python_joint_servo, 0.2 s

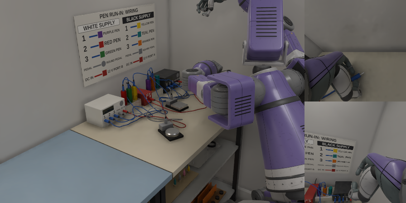R joints 158 23 -71 60 -93 77 -136, 639 -43 1263, 20 42 -88, 96 8 25, 11, tips 17 28 107, 17 66 108, 7 43 74, -10 40 66. L joints 121 -3 -92 57 60 -58 55, 659 -147 795, -2 -7 -100, -96 28 0, 10, tips 18 -29 106, 17 -65 108, 6 -44 74, -10 -40 66. Torso joints 276. Base. Camera -688 789 1456, 85 -34 -40, -39 -92 -5
right.servo_j([2.759, 0.398, -1.247, 1.055, -1.616, 1.338, -2.367])
right.gripper.move(0.011)
right.move_thumb(0.017, 0.028, 0.107)
right.move_index(0.017, 0.066, 0.108)
right.move_middle(0.007, 0.043, 0.074)
right.move_ring(-0.010, 0.040, 0.066)
left.servo_j([2.103, -0.056, -1.614, 1.001, 1.042, -1.011, 0.960])
left.gripper.move(0.010)
left.move_thumb(0.018, -0.029, 0.106)
left.move_index(0.017, -0.065, 0.108)
left.move_middle(0.006, -0.044, 0.074)
left.move_ring(-0.010, -0.040, 0.066)
torso.move(0.276)
base.move(0.000, 0.000, 0.000)

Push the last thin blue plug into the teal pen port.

right.servo_j([2.759, 0.397, -1.247, 1.053, -1.616, 1.337, -2.369])
right.move_thumb(0.017, 0.029, 0.107)
right.move_middle(0.007, 0.044, 0.074)
left.servo_j([2.097, -0.057, -1.616, 0.998, 1.038, -1.006, 0.960])
left.move_thumb(0.018, -0.031, 0.106)
left.move_index(0.017, -0.064, 0.108)
